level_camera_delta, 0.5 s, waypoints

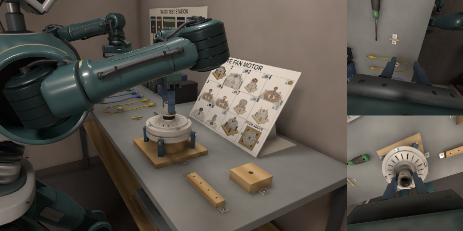R -17 279 801, 0 100 0, 35 0 -93, 41. L -227 236 1077, -1 100 0, -91 -1 -42, 46. Base. Camera 436, 0 36 93, 100 0 0

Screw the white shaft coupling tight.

R500500498500412500460 L500501499500499500500 B500500500
